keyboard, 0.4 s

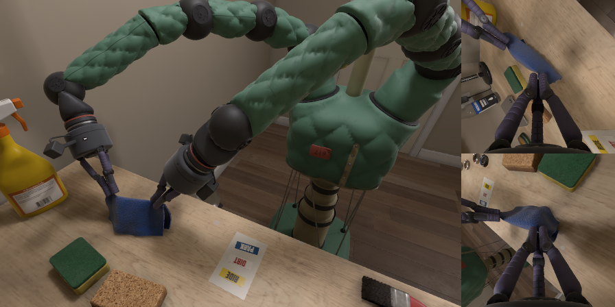R -265 394 394, 40 76 -50, -86 13 -49, 6. L -153 393 362, -64 77 3, 61 48 64, 4. Camera 1352, 0 59 81, 100 -1 0

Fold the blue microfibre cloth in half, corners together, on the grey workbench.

R> d12 f26 w36 k3 q5 j3 L> d11 f25 w36 k4 e5 x4
